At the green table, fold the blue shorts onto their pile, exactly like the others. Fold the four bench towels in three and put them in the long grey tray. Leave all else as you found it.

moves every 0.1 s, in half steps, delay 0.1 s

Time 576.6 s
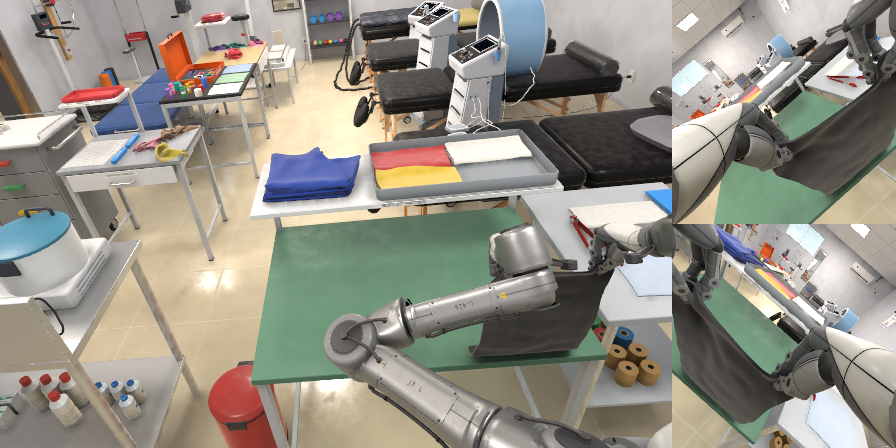C534 R627663429498599514482486597000t518545635i527556636m506559632r489550629e719637408 L577663429502599513483513402000t519447633i524435636m506436634r489445630e493655384

R501484497491500500500t505537480 L499484498492500501500t504469482e495458498
R501506506t505537480 L499506507t504469482e490478493
R501522513t505537480 L499522512t504469482e492498492
R500528511t505537480 L499528512t504469482
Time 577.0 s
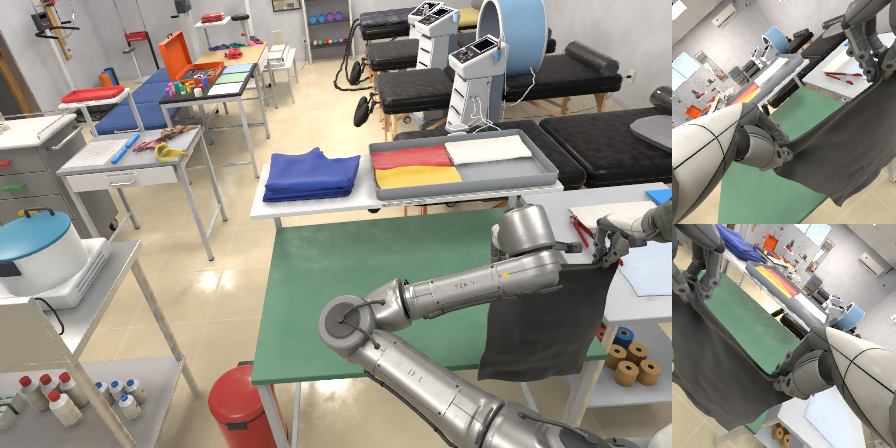C534 R627661429498600508482491598000t518545635i527556636m506559632r489550629e719635407 L577661429501600508482508402000t519447633i524435636m506436634r489445630e491649383

R501526508t505537480 L500526509t504469482
R502516504t505537480 L500516504t504469482
Rt505537480 L500506500t504469482
Rt505537480 Lt504469482
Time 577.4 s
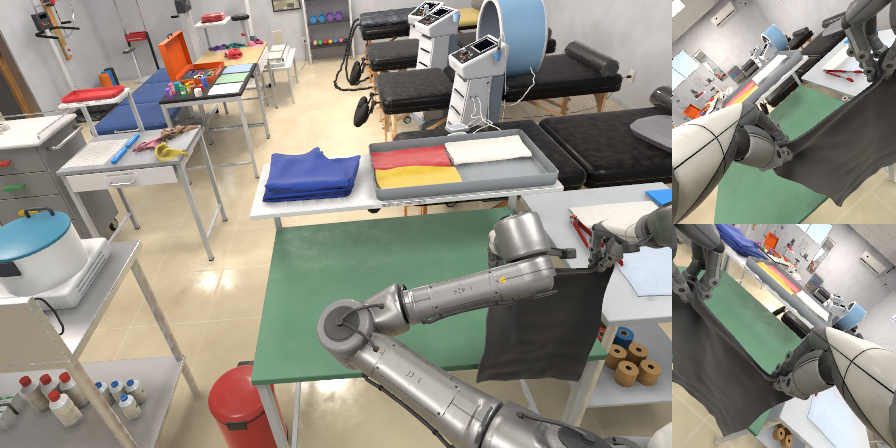C534 R627665431498600508482491598000t518545635i527556636m506559632r489550629e720638407 L577665430501600508482508402000t519447633i524435636m506436634r489445630e491652383

Rt505537480 Lt504469482
Rt505537480 Lt504469482
Rt505537480 Lt504469482
R502502504t505537480 L499502503t504469482
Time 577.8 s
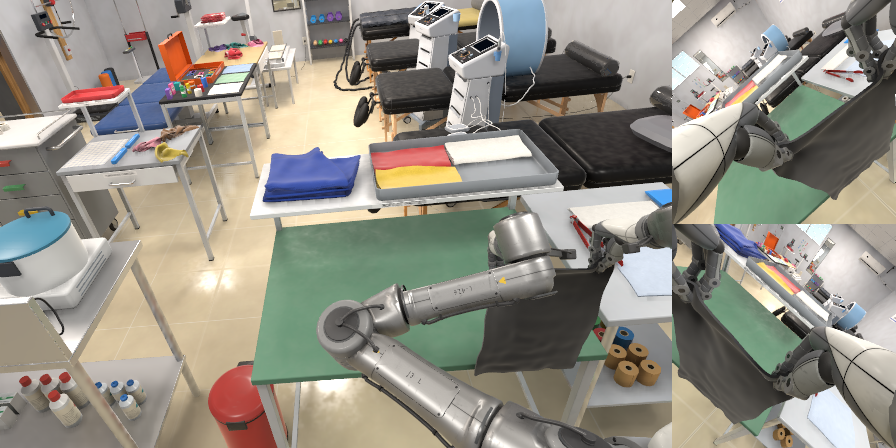C534 R627665431498600508482491598000t518545635i527556636m506559632r489550629e720638407 L577665430501600509482509402000t519447633i524435636m506436634r489445630e491652383

R502504514t505537480 L499504513t504469482
R501506526502500499500t505537480 L499506527502498499500t504469482
R500510539t505537480 L499510542t504469482
R499514551503500501500t505537480 L496514550503500501500t504469482
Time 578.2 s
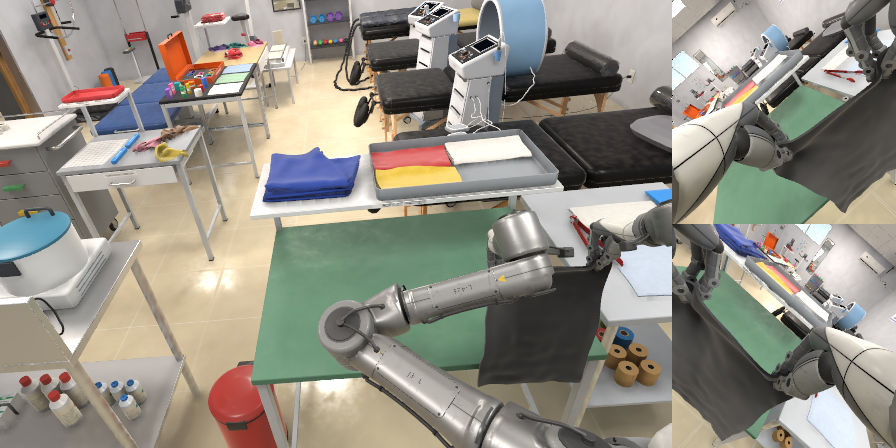C534 R627666434498600509482491598000t518545635i527556636m506559632r489550629e719639408 L577666434502600509483509402000t519447633i524435636m506436634r489445630e492653384

R500518555504500500500t505537480 L496516554504500500500t504469482
R499520553t505537480 L497518552t504469482
R500520550504500500500t505537480 L497520552504498498500t504469482
R500522550505500502500t505537480 L497522552506498499500t504469482
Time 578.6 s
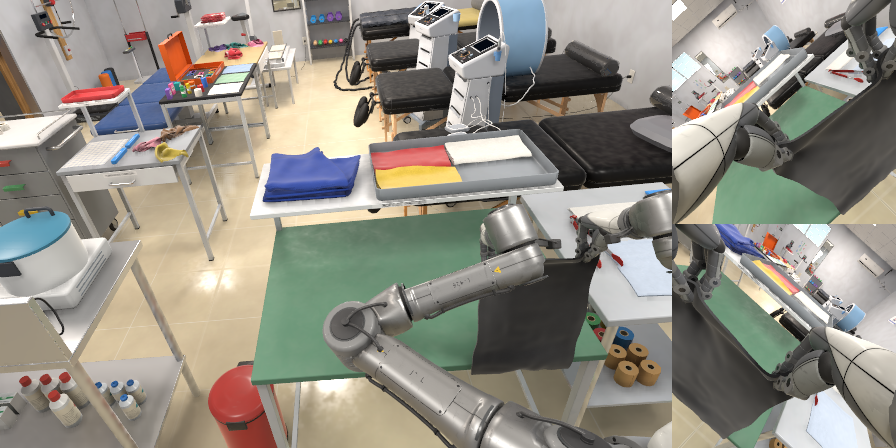C534 R626670446498599510482490598000t518545635i527556636m506559632r489550629e719643408 L576670445501599510483510402000t519447633i524435636m506436634r489445630e494657386

R500526550505500502500t505537480 L498526549506500499500t504469482
R500528550507502501500t505537480 L496528550506500499500t504469482
R500532550507502501500t505537480e496524502 L496532550508498499500t504469482e505520502
R502536549507500501500t505537480 L498536549508498499500t504469482e511530504
